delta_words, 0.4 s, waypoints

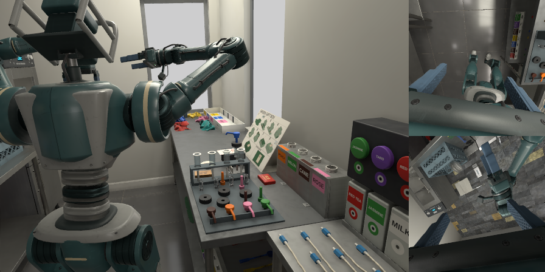R -310 2 1135, -99 10 5, -8 -25 -97, 110. L -490 107 1071, 0 100 0, 100 0 -8, 110. Base. Camera 595, -1 28 96, 100 5 0

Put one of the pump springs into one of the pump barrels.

R right 35 down 12 away 82 tipnear 34 cw 24 tipleft 16 L right 0 B500500500
